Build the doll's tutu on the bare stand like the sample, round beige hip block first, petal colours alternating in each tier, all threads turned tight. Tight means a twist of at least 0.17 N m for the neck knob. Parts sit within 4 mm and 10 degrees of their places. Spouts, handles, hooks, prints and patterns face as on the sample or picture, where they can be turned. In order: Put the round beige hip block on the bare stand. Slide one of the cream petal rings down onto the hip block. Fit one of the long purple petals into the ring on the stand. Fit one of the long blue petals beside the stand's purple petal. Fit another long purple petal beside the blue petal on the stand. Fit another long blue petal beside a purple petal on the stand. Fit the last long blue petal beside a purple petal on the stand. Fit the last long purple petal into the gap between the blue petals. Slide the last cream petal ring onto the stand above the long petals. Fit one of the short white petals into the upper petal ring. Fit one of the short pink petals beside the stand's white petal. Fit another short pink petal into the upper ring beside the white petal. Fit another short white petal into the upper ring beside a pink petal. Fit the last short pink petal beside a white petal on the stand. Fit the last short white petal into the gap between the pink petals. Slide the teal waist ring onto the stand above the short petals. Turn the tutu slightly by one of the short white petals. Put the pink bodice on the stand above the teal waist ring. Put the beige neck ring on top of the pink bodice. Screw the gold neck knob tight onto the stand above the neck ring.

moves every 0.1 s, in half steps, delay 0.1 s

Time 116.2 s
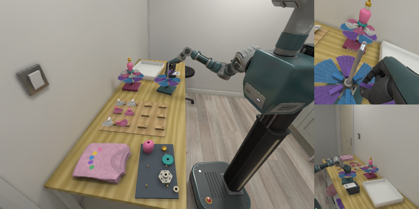C537 R529625520486596476407495536000t515536624i516557625m507545563r490543556l478542551e630605489

Rr500499502
R502498496496504501500m500499502l501499502
R503500493491508504500
R502502489485510506500
R502504489483510507500
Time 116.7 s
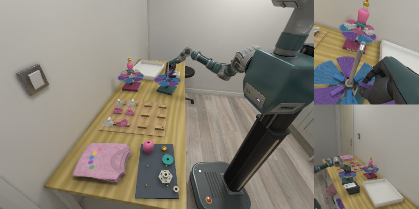C537 R529625519483594471409496541000t516536624i516557625m507544565r490542558l479541553e630607488

R502502489483512507500
R503504490487508506500
hold
R500504497
R500506497
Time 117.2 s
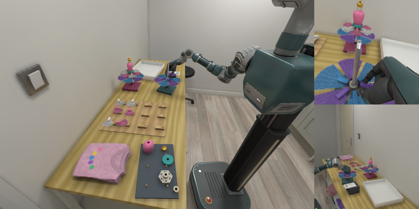C537 R529626517477590464411496546000t516536624i516557625m507544565r490542558l479541553e630610486

R500506497
R500504497
R499504496
R501504494
R502506496
